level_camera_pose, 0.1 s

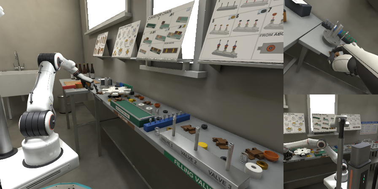R -493 349 1366, 1 100 1, 89 -1 45, 0, tips 46 111 134, 41 155 172, 7 57 91, -14 53 83, -31 53 77. Base. Camera 364, 0 25 97, 100 -1 0
R377587591501600501589499545000t500500500i500500500m500500500r500500500l500500500 B500500500

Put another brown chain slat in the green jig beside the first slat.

R377585591500600500589500545000t501500500i500498501r500501500
